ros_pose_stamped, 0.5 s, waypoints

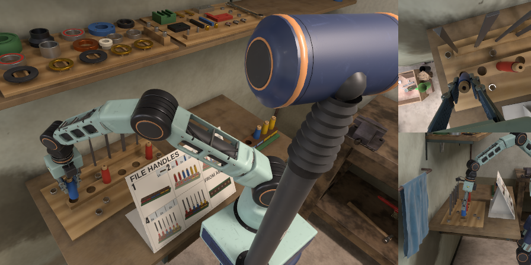R 529 420 112, 17 2 -98, 12 -99 0, 28. Base. Camera -199 480 942, 57 -50 -65, -60 -80 9
pose: {position: {x: 0.5289, y: 0.4196, z: 0.1125}, orientation: {x: -0.994, y: -0.060, z: -0.087, w: 0.003}}
gripper: {position: 0.0283}
base: {forward: 0.0000, left: 0.0000, turn_left: 0.000}

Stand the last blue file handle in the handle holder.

pose: {position: {x: 0.5008, y: 0.3255, z: 0.1583}, orientation: {x: -0.995, y: -0.060, z: -0.085, w: 0.002}}
gripper: {position: 0.0005}
base: {forward: 0.0000, left: -0.0001, turn_left: 0.000}
